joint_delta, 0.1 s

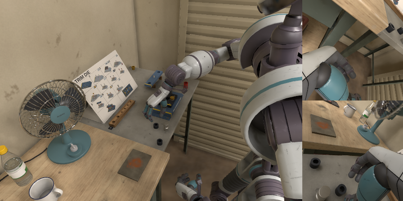R joints 29 65 -43 132 48 -52 16, 466 -187 934, 3 3 -100, 73 68 4, 42, tips 21 26 153, 33 89 154, 9 89 154. L joints -16 49 -39 125 36 -23 77, 221 25 778, -20 -90 -39, -87 -2 49, 40, tips 21 -27 153, 30 -88 155, 6 -88 154. Torso joints 558. Base. Camera 211 596 1695, 26 -74 -62, -95 -31 -4

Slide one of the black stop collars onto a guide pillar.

R486491493488477513497500t500500500i501500500m500501500 L500500500499501501500500t499500500 B500500500
